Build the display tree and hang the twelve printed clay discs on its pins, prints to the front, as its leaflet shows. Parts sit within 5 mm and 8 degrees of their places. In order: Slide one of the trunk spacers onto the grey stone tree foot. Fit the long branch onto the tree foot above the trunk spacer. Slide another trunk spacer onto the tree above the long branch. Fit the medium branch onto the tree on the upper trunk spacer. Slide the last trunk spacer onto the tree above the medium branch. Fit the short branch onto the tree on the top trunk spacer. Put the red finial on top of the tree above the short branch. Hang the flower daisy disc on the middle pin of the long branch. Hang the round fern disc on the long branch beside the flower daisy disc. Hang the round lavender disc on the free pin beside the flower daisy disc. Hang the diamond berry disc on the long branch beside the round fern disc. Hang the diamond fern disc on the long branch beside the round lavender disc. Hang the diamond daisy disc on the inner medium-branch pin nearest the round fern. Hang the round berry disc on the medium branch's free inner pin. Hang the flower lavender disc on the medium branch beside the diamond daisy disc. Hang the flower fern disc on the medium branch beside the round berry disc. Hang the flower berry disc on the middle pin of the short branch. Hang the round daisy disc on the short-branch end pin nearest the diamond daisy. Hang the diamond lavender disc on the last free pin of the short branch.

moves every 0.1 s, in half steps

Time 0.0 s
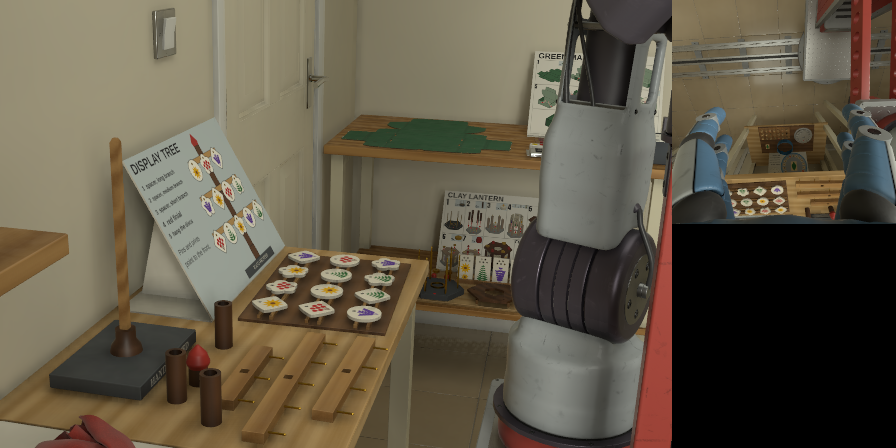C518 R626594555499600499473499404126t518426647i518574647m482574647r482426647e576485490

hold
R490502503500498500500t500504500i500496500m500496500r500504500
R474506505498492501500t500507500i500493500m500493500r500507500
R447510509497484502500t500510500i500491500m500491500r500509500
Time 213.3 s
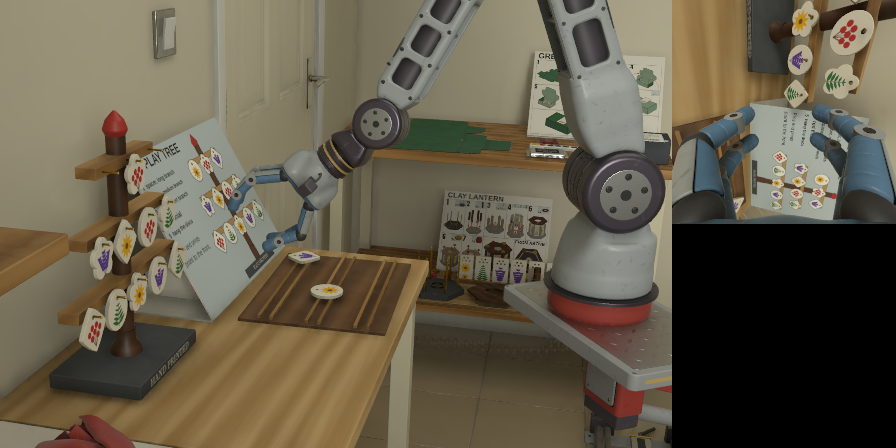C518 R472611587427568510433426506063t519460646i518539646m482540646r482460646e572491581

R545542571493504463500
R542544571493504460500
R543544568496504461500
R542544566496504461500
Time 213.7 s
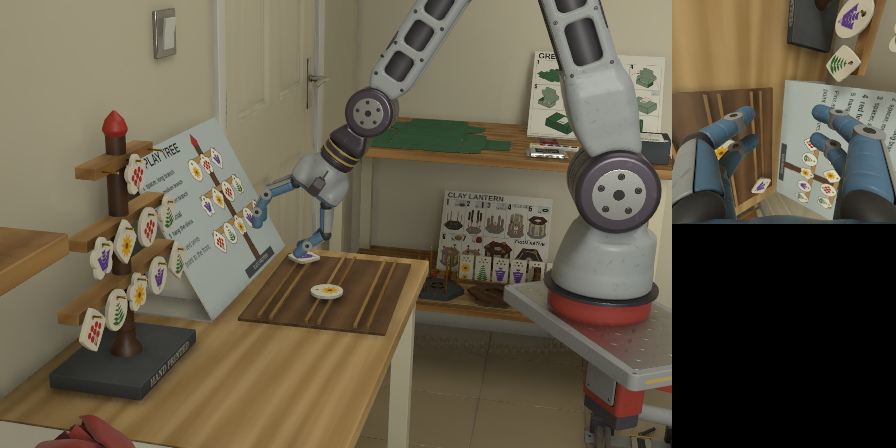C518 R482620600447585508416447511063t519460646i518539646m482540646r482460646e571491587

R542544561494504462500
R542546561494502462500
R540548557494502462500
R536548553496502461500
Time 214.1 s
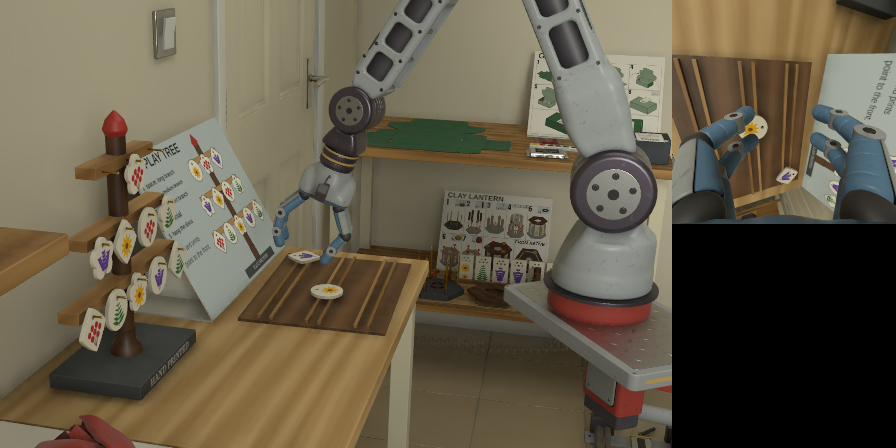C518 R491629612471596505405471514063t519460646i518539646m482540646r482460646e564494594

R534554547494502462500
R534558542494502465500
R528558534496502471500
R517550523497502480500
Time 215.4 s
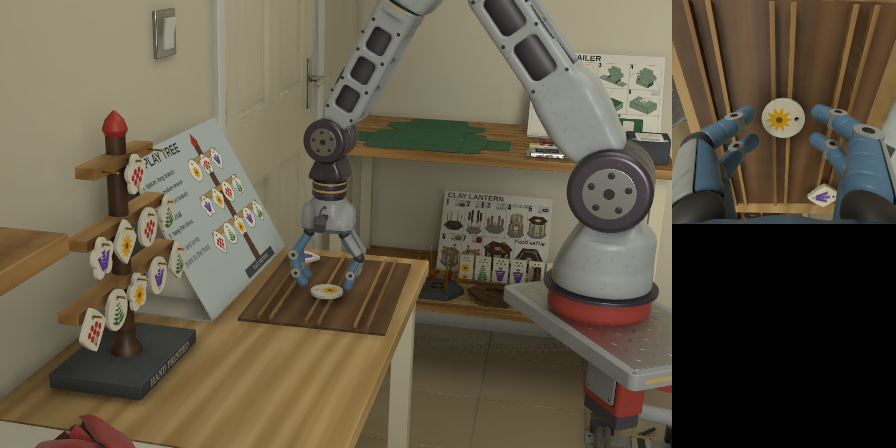C518 R499648622500600500401500516059t519462646i518537646m482537647r482462646e547505604

R500530500t500503500i500497500m500497500r500503500
R500520500500498500500t500505500i500495500m500495500r500505500
Rt500509500i500495500m500495500r500505500
Rt500504500i500495500m500495500r500505500
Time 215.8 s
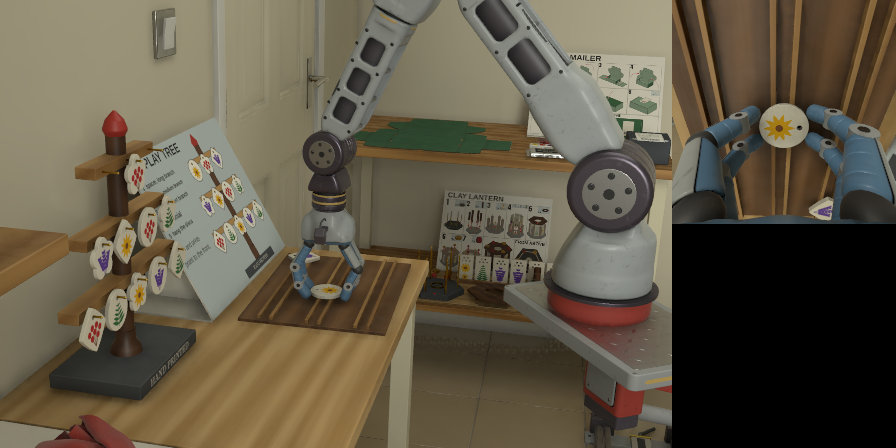C518 R500652622501600499401501515048t519468646i518532646m482533647r482467646e545508605

Rt500504500i500495500m500495500r500505500
Rt500499500m500495500r500505500
Rt500503499m500496499r500504499
Rt500507499i500492498m500491498r500509498
Rt500510498i500488497m500487497r500513497
Ri500487497r500513497
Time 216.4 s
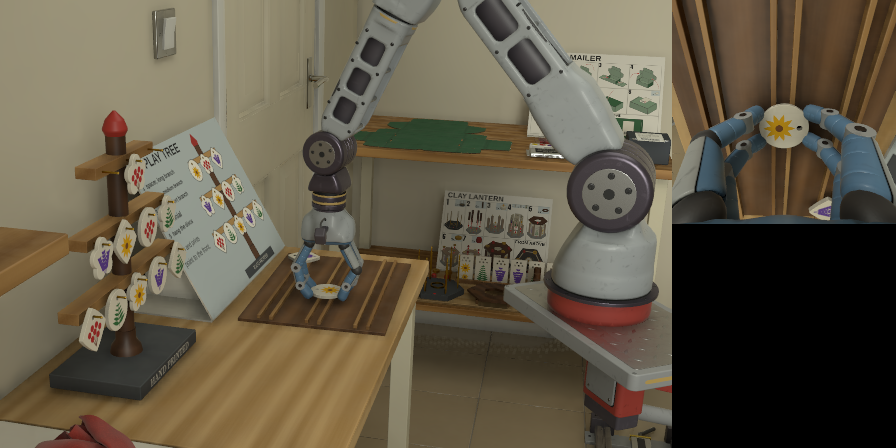C518 R500652622501600499401501515042t519471646i518529646m482529646r482471646e545508605

R500490500
R500474500501500502500m500488497
R494452489503500510500i500488497
R485434473504498519500
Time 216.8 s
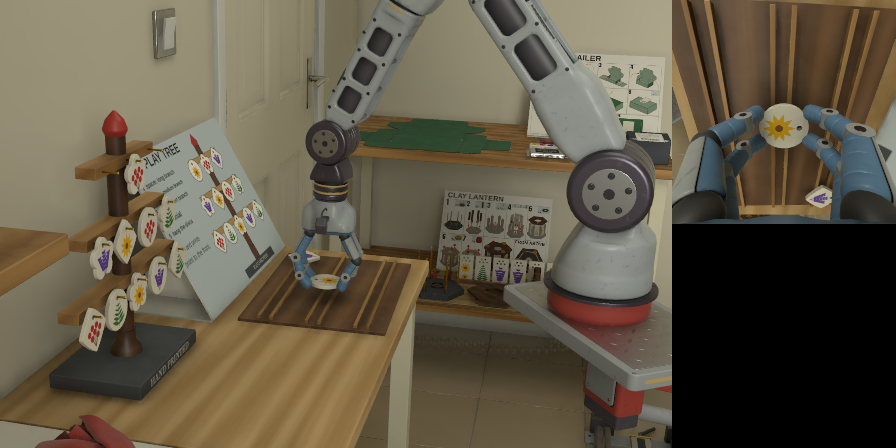C518 R499645620496600501401496515042t519471646i518529646m482529646r482471646e548505604

R476428458506496528500
R470434450507496532500
R470440445505498536500
R467444442503498538500
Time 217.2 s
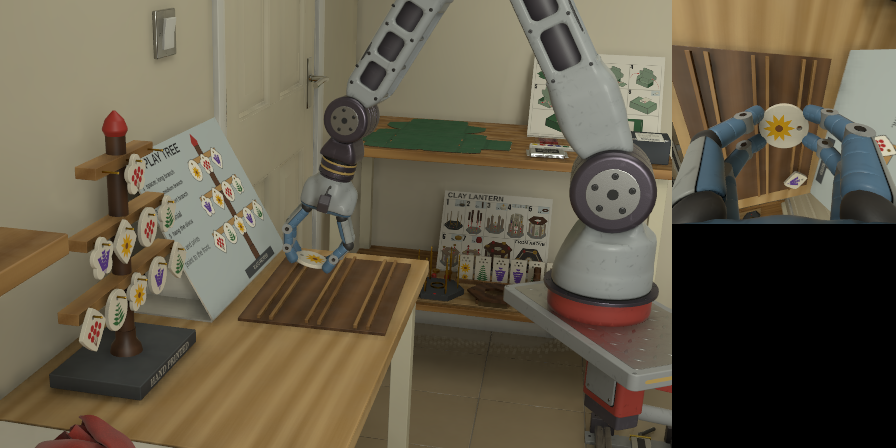C518 R492632610473596504405473512042t519471646i518529646m482529646r482471646e561496595

R463446440504498539500
R462448436506498538500
R463448433506498538500
R460448430504496539500
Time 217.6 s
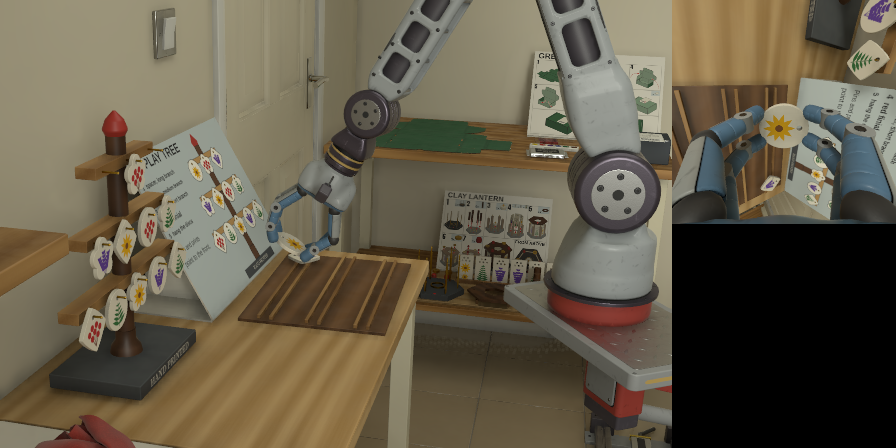C518 R484622598449585507415448509042t519471646i518529646m482529646r482471646e570491587

R458446427504496539500
R457446425506496538500
R459446424506498538500
R457446422506498538500
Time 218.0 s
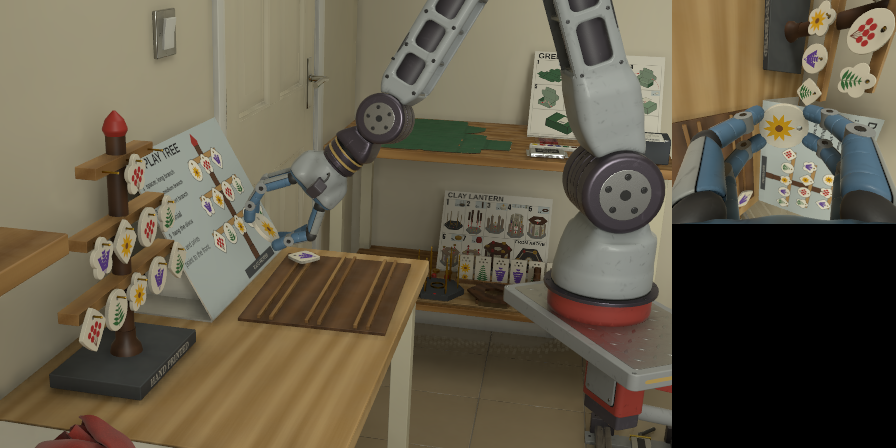C518 R475610583428569510432427505042t519471646i518529646m482529646r482471646e574490581

R457446422506498538500
R457448422506498538500
R457448422506498538500
R456448420506500538500
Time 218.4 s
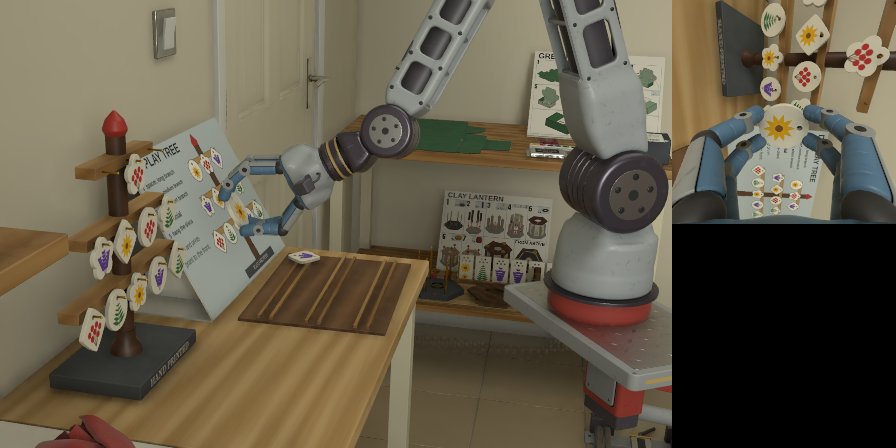C518 R465599568413547511453412501042t519471646i518529646m482529646r482471646e572491574

R455448422506504538500
R455450422504506539500
R453454426504506539500
R449458428506508538500
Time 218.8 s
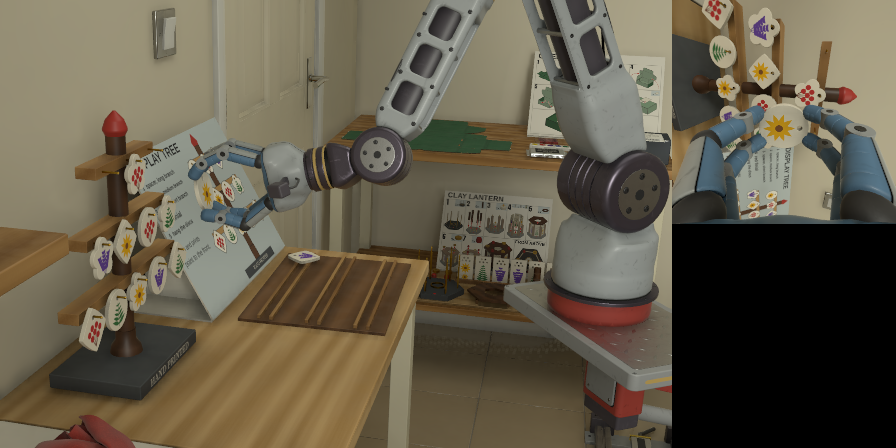C518 R456588553404522517477403499042t519471646i518529646m482529646r482471646e565495565

R447460432503510535500
R442464436501510532500
R443474450499508526500
R451488467499506518500
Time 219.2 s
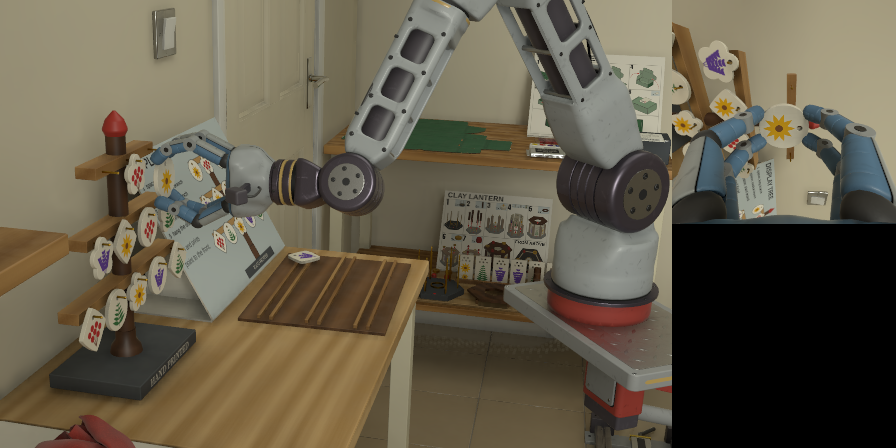C518 R444581541403503523497400499042t519471646i518529646m482529646r482471646e555502554

R467496485
R484500495498500504500
hold
hold
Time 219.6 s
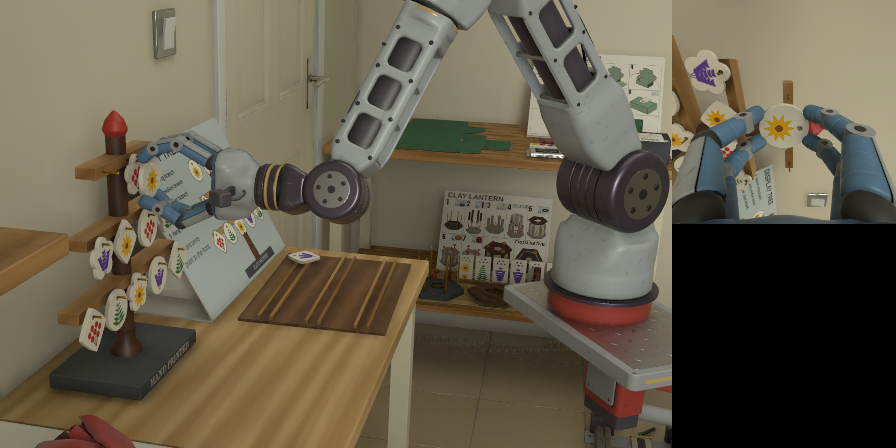C518 R441581540403500524500400500042t519471646i518529646m482529646r482471646e551505552

hold
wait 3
R492504489
R482508479
R474514472502500499500
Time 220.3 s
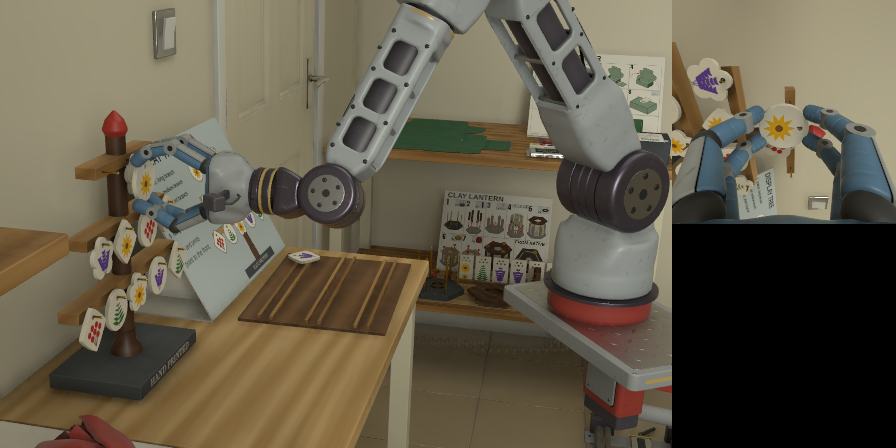C518 R439582537403500524500400500042t519471646i518529646m482529646r482471646e550506551

R473514477
R473510487
R474504499
R476498505
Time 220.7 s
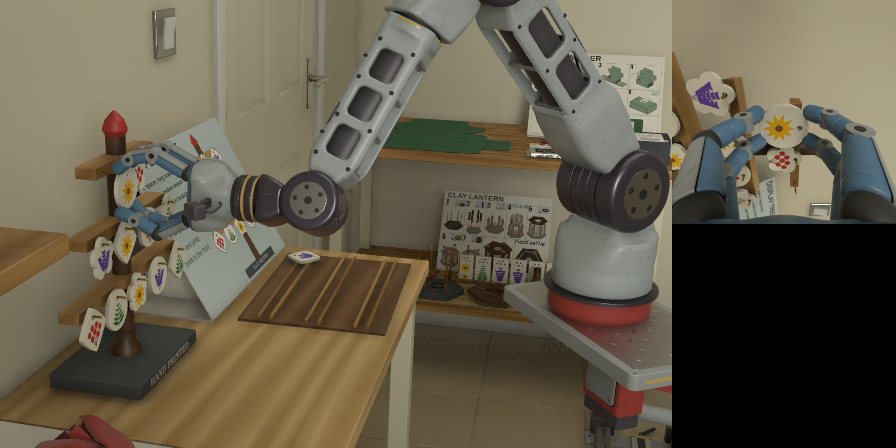C518 R433584535403500524500400499042t519471646i518529646m482529646r482471646e547510549

R479500505
R481500504
R481500504
R488500504
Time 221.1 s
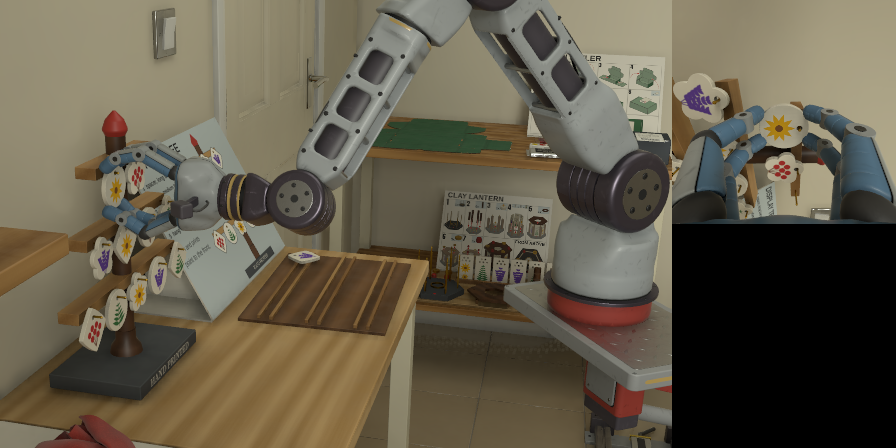C518 R429584536403500524499400499042t519471646i518529646m482529646r482471646e545511549

hold
R500500500
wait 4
Rt500504499i500494499m500494499r500506499
Rt500501500i500499500m500499500r500501500
Rt500499500i500501500m500501500r500499500
hold
Rt500499500i500501500m500501500r500499500
Rt500499500i500501500m500501500
Rt500495500i500505500m500505500r500495500
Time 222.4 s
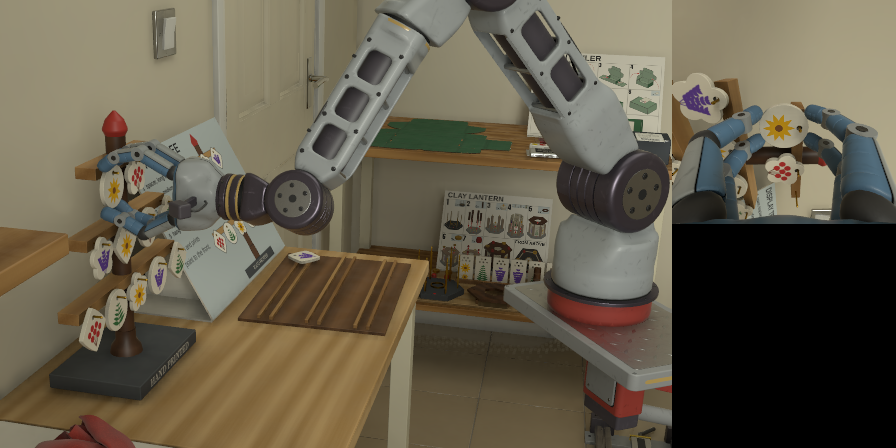C518 R429584536403500524499400499046t519469646i518531646m482531647r482468647e544511550

Rt499493500i500505500m500506500r500494500
Rt499495500
Rt500498500m500502500r500498500
R510500497t500501500r500501500
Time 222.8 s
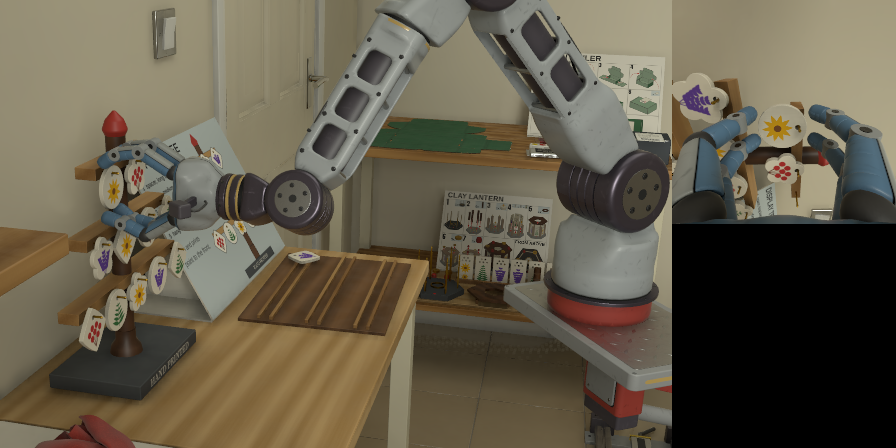C518 R429584536403500524499400499057t518463646i518536646m482536647r482463647e544511550

R530500493500500497500m500499500r500501500
R551504502501500494500
R564512522503498488500
R566520553505496479500
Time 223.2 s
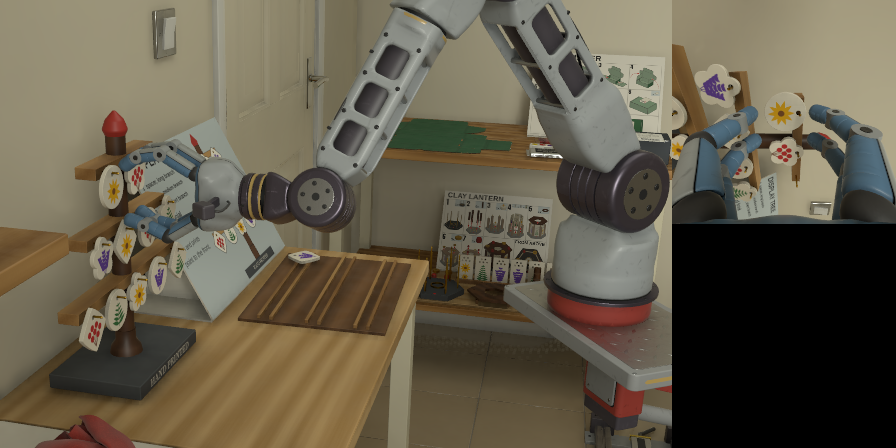C518 R438585537403504523495400498056t518464646i518536646m482536647r482464647e549507550

R561526579504494472500
R553532598502494466500
R546536603503494463500
R541536606500496463500
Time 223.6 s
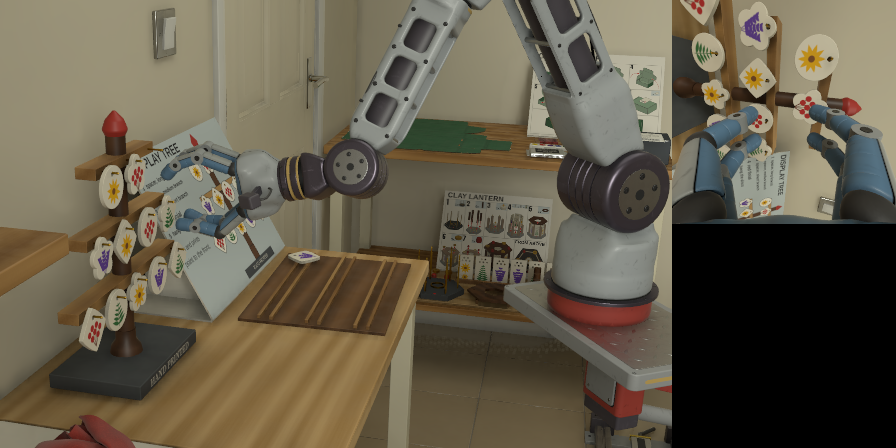C518 R449592555405525519474404495056t518464646i518536646m482536647r482464647e559498563

R538538606497498462500
R537536607495500464500
R534538607497500465500
R532540608497502465500
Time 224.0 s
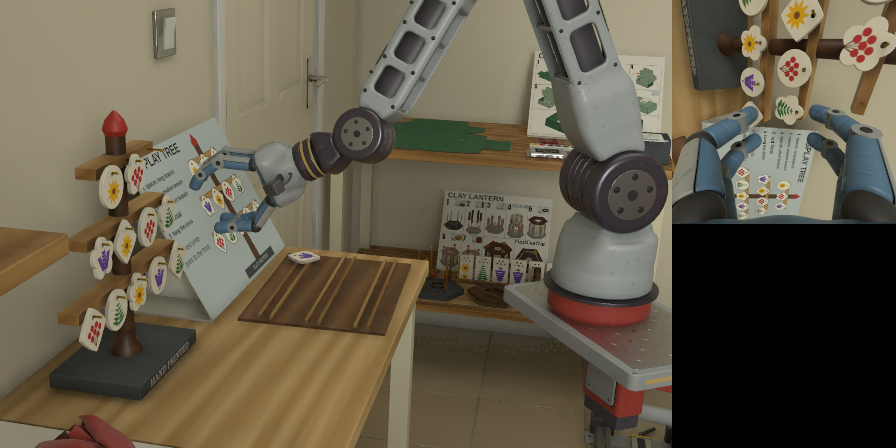C518 R457600576414548517451413497056t518464646i518536646m482536647r482464647e566493575

R531540606495502464500
R531540606495502464500
R532540608494504465500
R532540608494504465500
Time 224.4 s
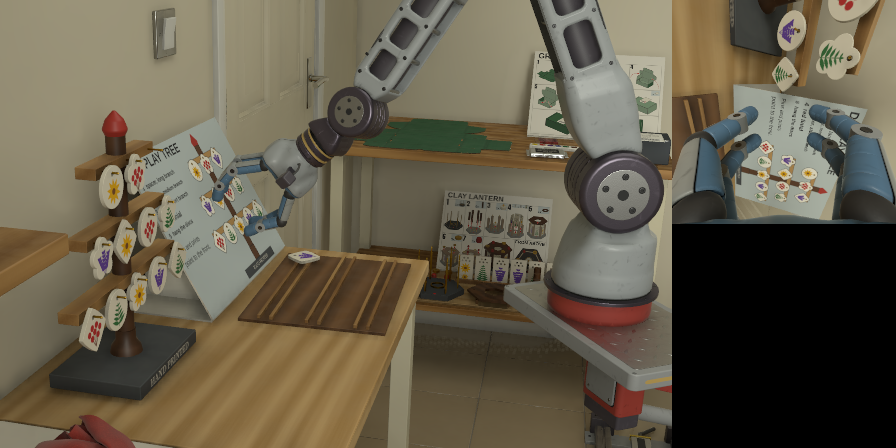C518 R464609598428568516431427501056t518464646i518536646m482536647r482464647e568492584

R534540609494504465500
R534540609494504465500
R535540608492502466500
R534542609492502466500
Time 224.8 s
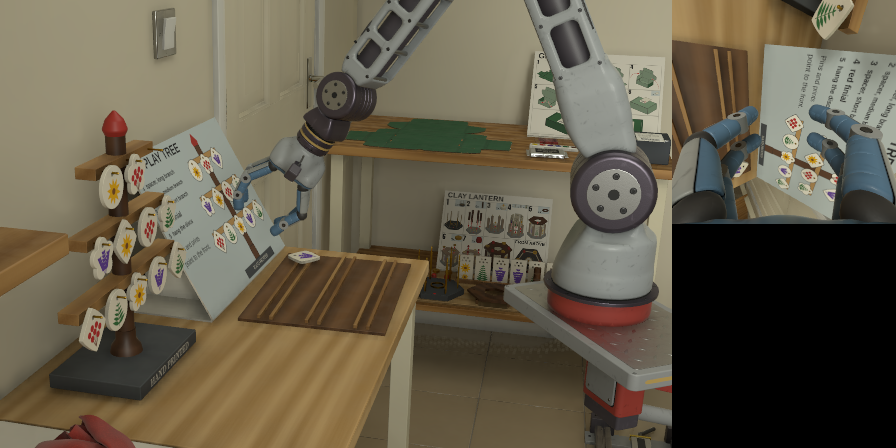C518 R471617619447584513416446505056t518464646i518536646m482536647r482464647e565494594

R535544611493502463500
R536544610494502462500
R535544608494502462500
R534546607493500463500
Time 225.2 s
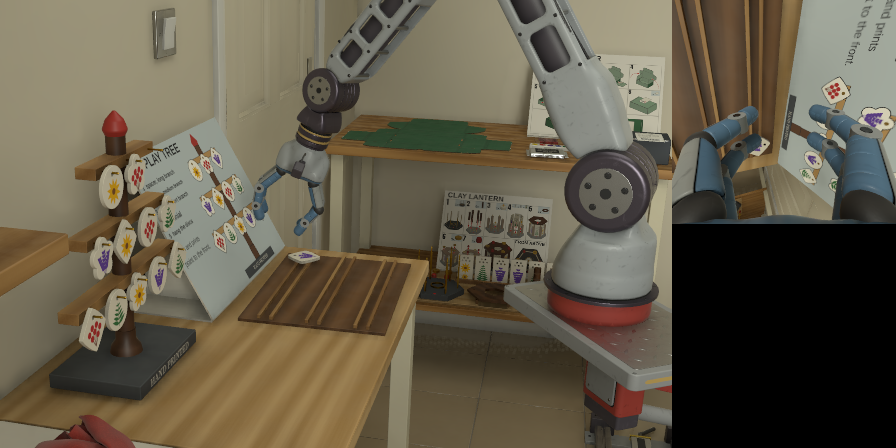C518 R479626641470595508405469508056t518464646i518536646m482536647r482464647e558499606

R531550606491498462500
R529554600492500466500
R528560591493502470500
R522560571495504476500
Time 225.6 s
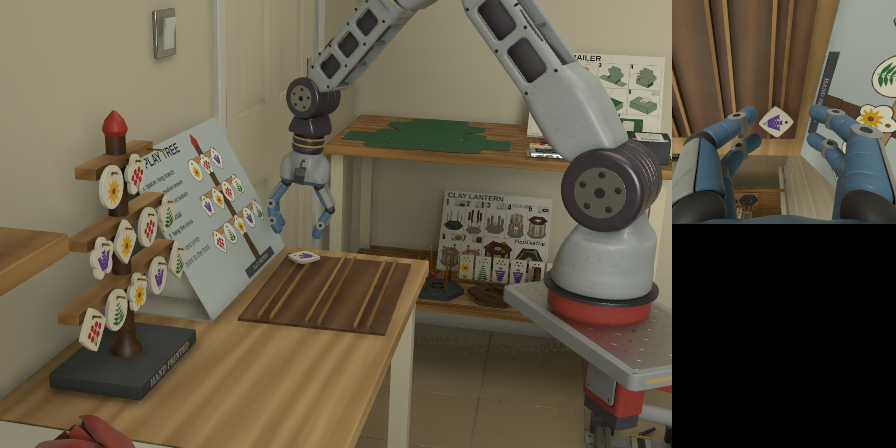C518 R486637661493600502401493509056t518464646i518536646m482536647r482464647e549510621

R512554543497504485500
R504538519498502494500
R502518506
hold
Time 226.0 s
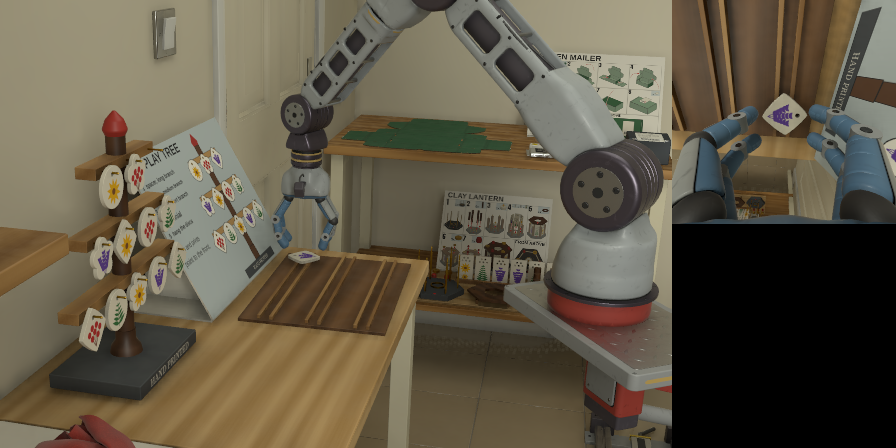C518 R488645667500600500401500511056t518464646i518536646m482536647r482464647e544517627

R500500500
hold
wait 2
R499514498t500502500i500498500m500498500r500502500
R499528498499500498500i500496500m500496500r500504500
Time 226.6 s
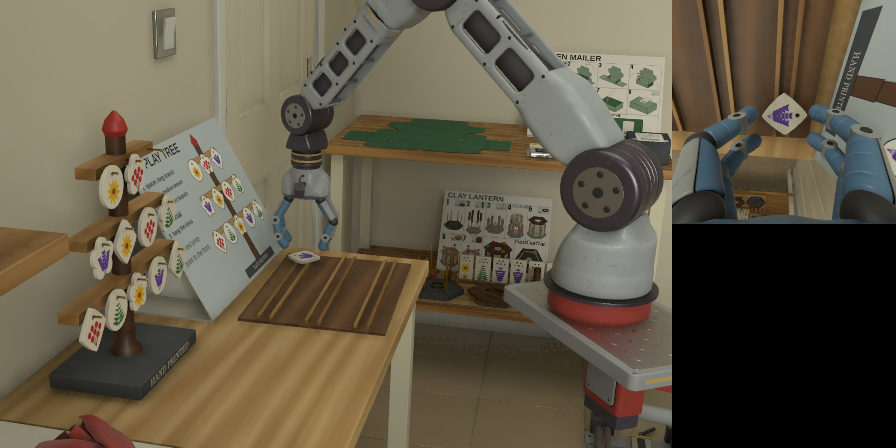C518 R488646667500600500401500511055t518464646i518536646m482535647r482464647e544518627

R499538498t500506499i500491499m500491499r500509499
R500534500t500502500i500498500m500498500r500502500
R500522500t500504500i500497500m500497500r500503500
Rt500506501i500496501m500496501r500504501
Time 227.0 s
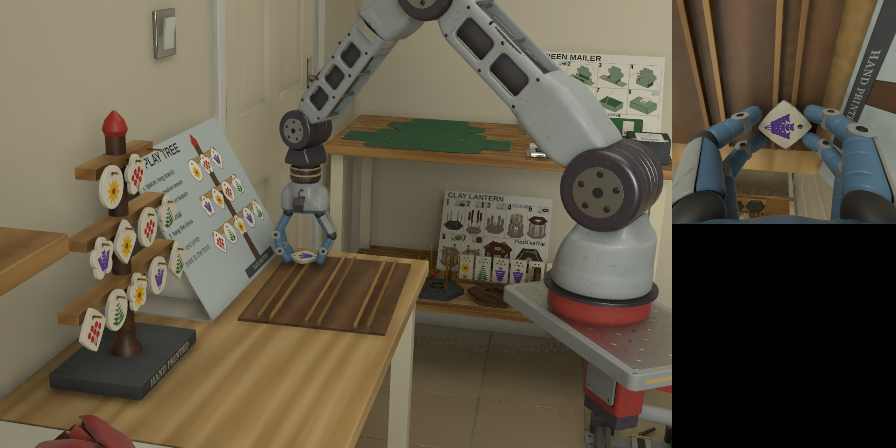C518 R488652666501600499401501511046t518468646i518531646m482530646r482469646e541521629

Rt500504500m500495500r500505500
Rt500505500i500495500m500495500r500505500
Rt500501500i500499500m500499500r500501500
Rt500504499i500494498m500494498r500506498
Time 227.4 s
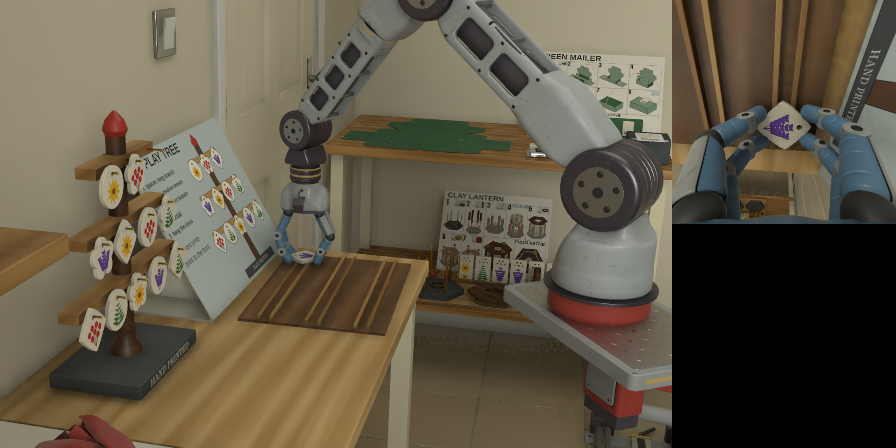C518 R488652667500600500401500511037t518474647i518527647m482526647r482474647e541521629

Rt500507498i500489497m500489497r500511497
Rt500509497i500487496m500486496r500514496
Rm500488497r500512497
R499490498
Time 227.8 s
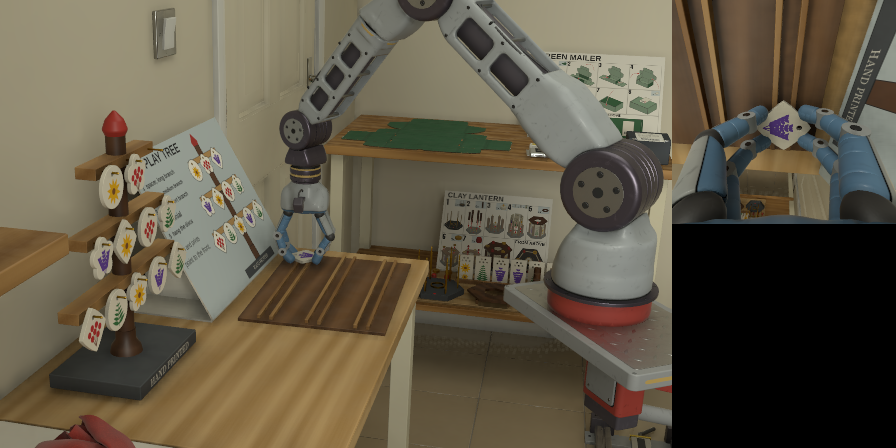C518 R488652667500600500401500511032t519475646i518524646m482524646r482476646e541521629

R499474498501500502500
R495452486505500506500
R487434470508498514500
R480426450511500524500
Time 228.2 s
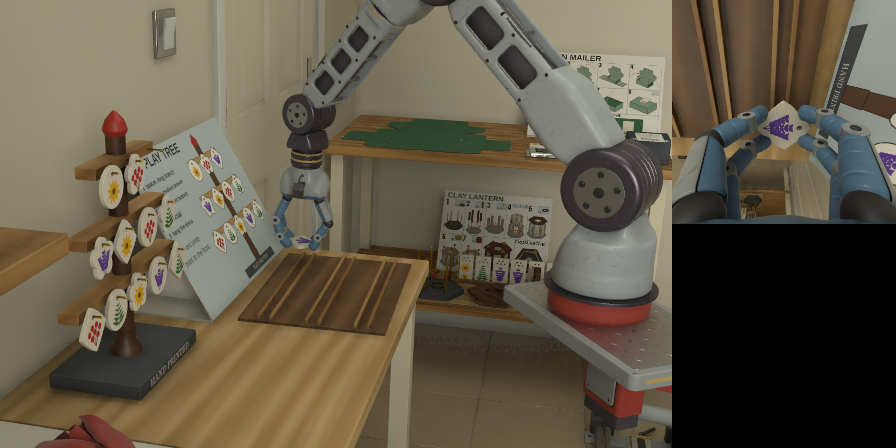C518 R486642663494600503401493510032t519475646i518523646m482524646r482477646e545515624

R478430439513502530500
R477438432513504535500
R476442428513504535500
R480444425512504536500
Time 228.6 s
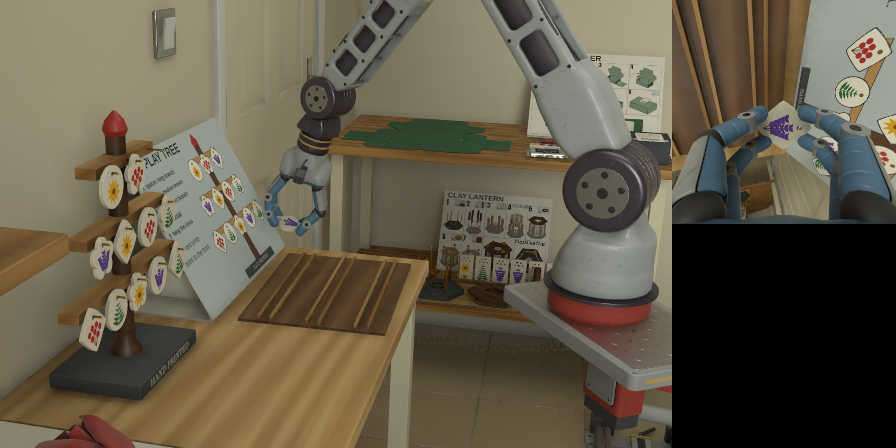C518 R480629649471595514406469511032t519475646i518523645m482524646r482477646e555502611

R480448423510502537500
R482450421510502537500
R482450419510502537500i500491498r500509497
R483450416510500537500
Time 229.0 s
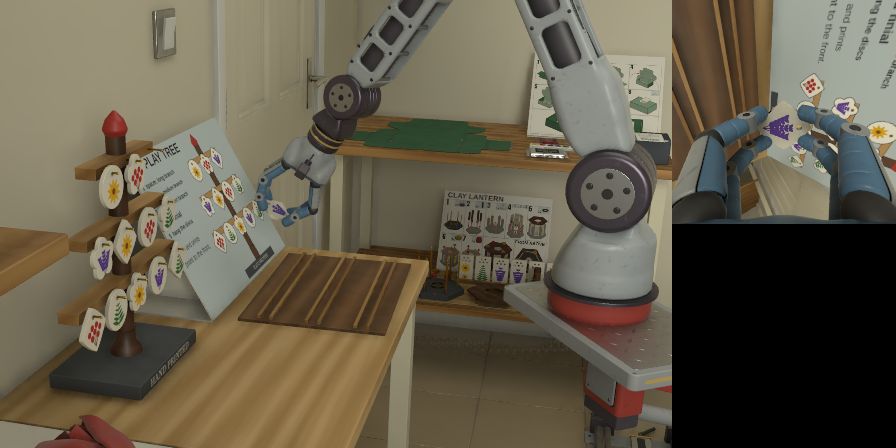C518 R476618634448583521417445509031t519475646i518523645m482524646r482478646e565495600

R483450416509500538500
R481450414509498538500
R481450414506498538500
R481450417506498538500
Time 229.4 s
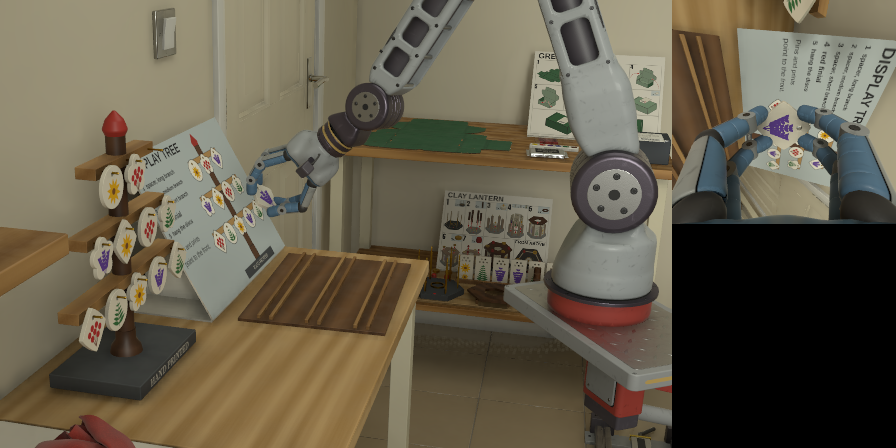C518 R472608617428565525434425505031t519475646i518522646m482524646r482478645e571491591

R481450420504498539500
R479450421504496539500
R477452422504496539500
R474452425503496538500
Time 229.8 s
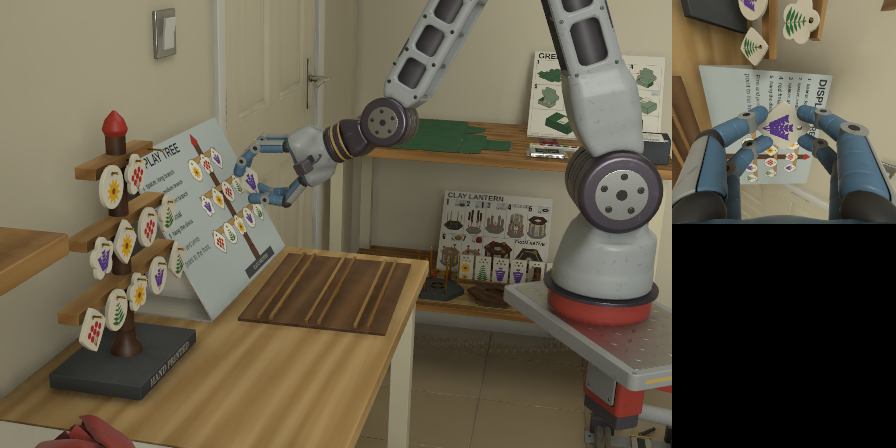C518 R467597601413542525457410501030t519475646i518522646m482524646r482479645e573490584

R470454425501496539500
R468454429501496539500
R464456432503496540500t499508498i501493498m501488496r501506499
R458458434501498539500
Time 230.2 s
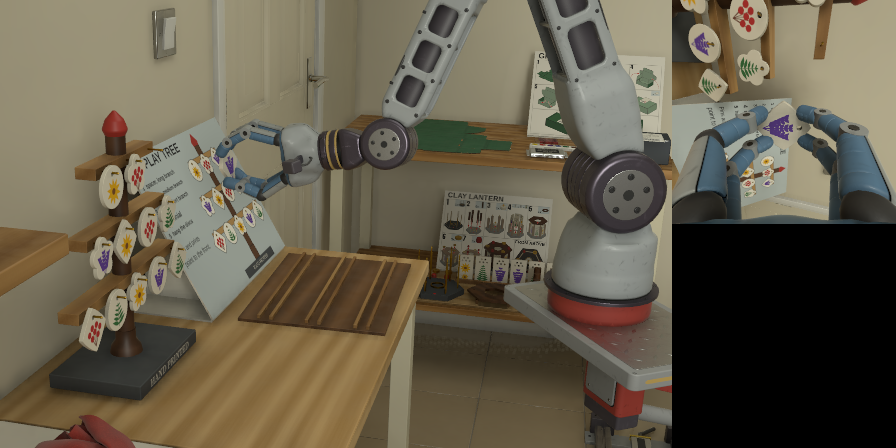C518 R460587587404517524482402499030t519475646i518521645m482523646r482479645e567492578

R450462435501498534500
R451470447500498527500
R455482466499498518500
R467494482500498510500
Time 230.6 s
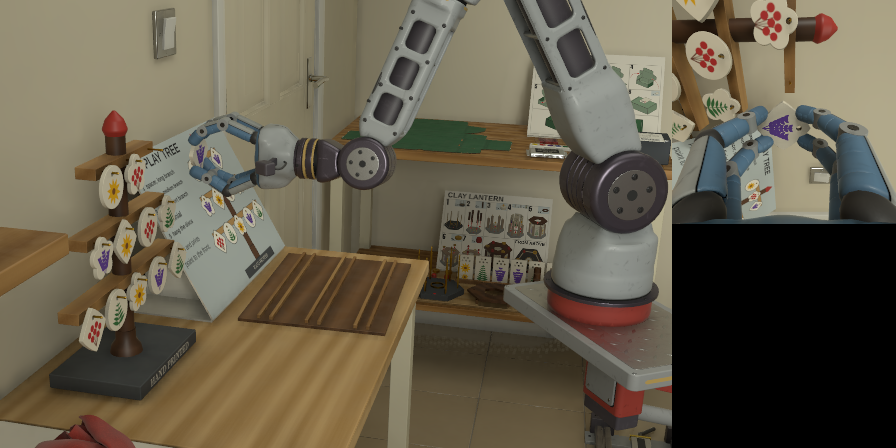C518 R451581578403501523499400500029t519475646i518520645m482523646r482479645e557497572

R482498493i501495499r501506498
hold
hold
hold
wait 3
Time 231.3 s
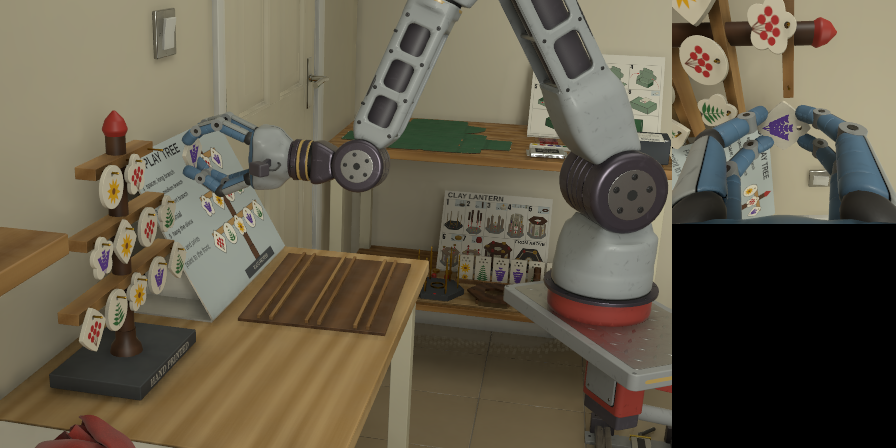C518 R449581577403500522500400499029t519475646i518520645m482523646r482480645e556498572

R493504488
R485508473
R479512461499498498500
R477510462
